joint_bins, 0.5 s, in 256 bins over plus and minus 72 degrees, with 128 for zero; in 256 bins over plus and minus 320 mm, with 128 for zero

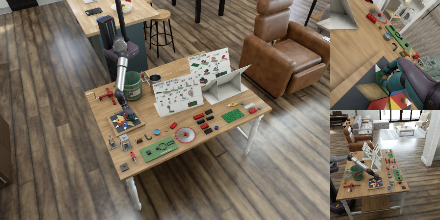R joints 28 82 -30 41 72 43 -72, 674 -400 41, -3 -3 -100, 100 -4 -3, 7, tips 15 36 125, 23 57 125, 6 57 126, -10 41 64, -21 39 58. Torso joints 711. Base. Camera 1902 -1094 1556, -52 46 -72, 70 71 -5

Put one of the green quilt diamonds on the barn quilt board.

128 128 128 128 128 128 128 29 128 125 128 128 130 128 128 130 128 128 128 128 128 128 128 128 128 128 128
